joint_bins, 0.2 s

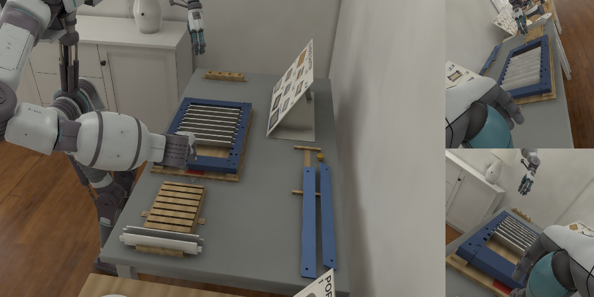R joints 60 77 -80 106 135 -48 -93, 468 -308 908, 2 29 -96, 2 96 29, 13, tips 22 41 153, 30 74 155, 6 75 155. L joints 45 107 -69 128 122 -32 -67, 342 432 992, 1 0 -100, -46 89 0, 50, tips 22 -23 153, 29 -93 155, 6 -93 154. Torso joints 555. Base. Camera 758 -1329 1736, -13 80 -59, 99 16 0

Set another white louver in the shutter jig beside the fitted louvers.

134 138 127 122 115 116 130 28 128 128 128 128 128 128 128 128 128 129 129 128 128 129 128 128 107 128 128 128 128 128 128 128 128 128 127 128 128 128
